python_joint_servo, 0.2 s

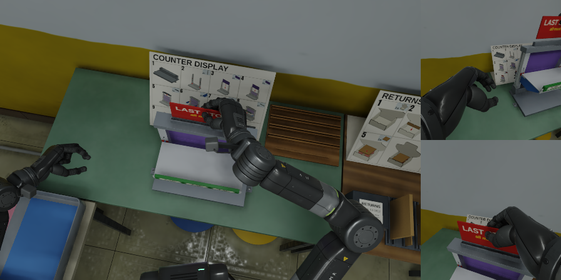R joints 143 34 -83 94 75 -67 92, 603 -43 397, 39 56 -73, 92 -24 30, 0, tips 18 43 123, 23 57 127, 4 54 126, -12 63 122, -28 65 109. L joints 121 83 -79 102 121 -56 19, 526 317 235, 10 -65 -75, -96 14 -24, 19, tips 15 -30 124, 24 -63 125, 6 -64 125, -10 -40 66, -21 -39 59. Torso joints 111. Base. Camera 224 -32 1163, 37 -2 -93, -2 -100 2
right.servo_j([2.495, 0.596, -1.446, 1.643, 1.312, -1.176, 1.601])
right.gripper.move(0.000)
right.move_thumb(0.018, 0.043, 0.123)
right.move_index(0.023, 0.057, 0.127)
right.move_middle(0.004, 0.054, 0.126)
right.move_ring(-0.012, 0.063, 0.122)
right.move_little(-0.028, 0.065, 0.109)
left.servo_j([2.113, 1.453, -1.372, 1.780, 2.120, -0.977, 0.332])
left.gripper.move(0.019)
left.move_thumb(0.015, -0.030, 0.124)
left.move_index(0.024, -0.063, 0.125)
left.move_middle(0.006, -0.064, 0.125)
left.move_ring(-0.010, -0.040, 0.066)
left.move_little(-0.021, -0.039, 0.059)
torso.move(0.111)
base.move(0.000, 0.000, 0.000)

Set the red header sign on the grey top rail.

right.servo_j([2.488, 0.606, -1.446, 1.665, 1.300, -1.165, 1.605])
right.move_thumb(0.019, 0.060, 0.115)
right.move_index(0.021, 0.046, 0.124)
right.move_middle(0.005, 0.045, 0.122)
left.move_thumb(0.015, -0.029, 0.124)
left.move_little(-0.021, -0.039, 0.060)
